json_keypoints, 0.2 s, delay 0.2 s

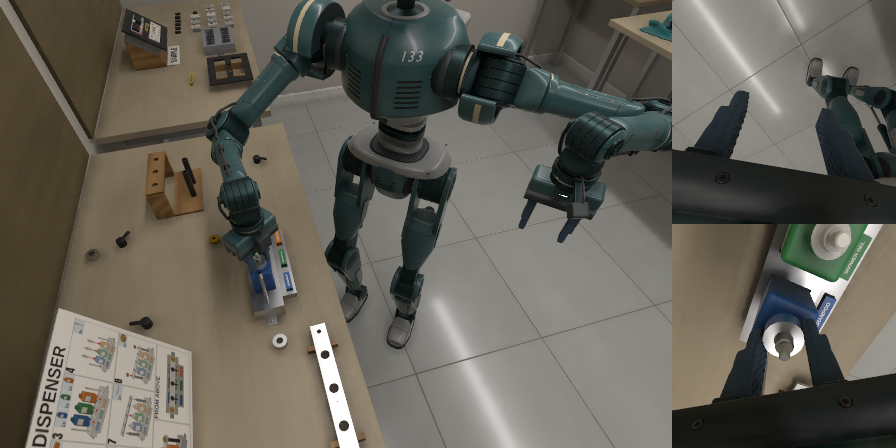R 501 -111 953, 0 0 -100, -99 16 0, 32. L 258 409 1109, 0 -1 -100, 0 -100 1, 60. Base. Camera 883 329 1687, -57 -35 -74, -50 87 -2
{"right": {"points": [501.3, -110.7, 1072.6, 526.4, -114.8, 952.5, 475.2, -106.4, 952.7]}, "left": {"points": [258.6, 410.1, 1228.7, 258.4, 369.4, 1108.9, 258.2, 449.2, 1108.4]}, "base": [0.0, 0.0, 0.000]}

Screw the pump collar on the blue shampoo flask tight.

{"right": {"points": [501.3, -111.0, 1072.0, 523.1, -115.4, 952.0, 478.6, -106.2, 952.1]}, "left": {"points": [258.7, 410.4, 1228.5, 258.5, 369.7, 1108.8, 258.3, 449.5, 1108.3]}, "base": [0.2, 0.0, 0.000]}
